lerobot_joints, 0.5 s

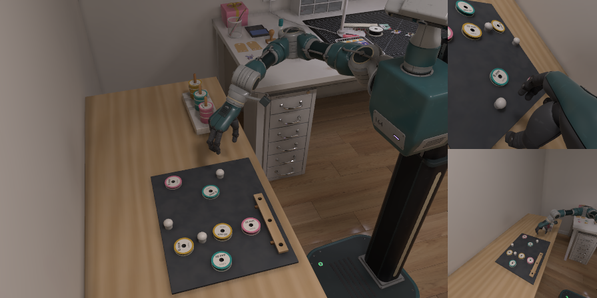R joints 53 76 -56 119 68 -57 22, 496 -251 121, 0 0 -100, 93 38 0, 63, tips 15 8 124, 24 86 125, 6 85 125, -10 40 66, -22 40 59. Torso joints 656. Base. Camera 825 700 948, -25 -72 -64, -94 34 -3
{"j1.pos": 53.1, "j2.pos": 76.0, "j3.pos": -55.9, "j4.pos": 118.9, "j5.pos": 68.3, "j6.pos": -57.4, "j7.pos": 21.6, "grip.pos": 66, "thumb_x.pos": 15.3, "thumb_y.pos": 7.6, "thumb_z.pos": 124.4, "index_x.pos": 24.0, "index_y.pos": 85.7, "index_z.pos": 125.4, "middle_x.pos": 6.2, "middle_y.pos": 85.4, "middle_z.pos": 125.5, "ring_x.pos": -10.2, "ring_y.pos": 40.1, "ring_z.pos": 65.7, "little_x.pos": -21.8, "little_y.pos": 39.5, "little_z.pos": 59.1, "t1.pos": 656.4, "forward.pos": 0.0, "left.pos": 0.0, "turn_left.pos": 0.0}

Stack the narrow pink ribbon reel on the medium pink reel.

{"j1.pos": 55.1, "j2.pos": 56.9, "j3.pos": -59.1, "j4.pos": 117.6, "j5.pos": 63.3, "j6.pos": -63.4, "j7.pos": 17.7, "grip.pos": 66, "thumb_x.pos": 15.4, "thumb_y.pos": 7.6, "thumb_z.pos": 124.4, "index_x.pos": 23.9, "index_y.pos": 85.9, "index_z.pos": 125.4, "middle_x.pos": 6.1, "middle_y.pos": 85.6, "middle_z.pos": 125.5, "ring_x.pos": -10.3, "ring_y.pos": 40.2, "ring_z.pos": 65.4, "little_x.pos": -21.4, "little_y.pos": 39.5, "little_z.pos": 58.8, "t1.pos": 655.7, "forward.pos": 0.0, "left.pos": -0.2, "turn_left.pos": 0.0}
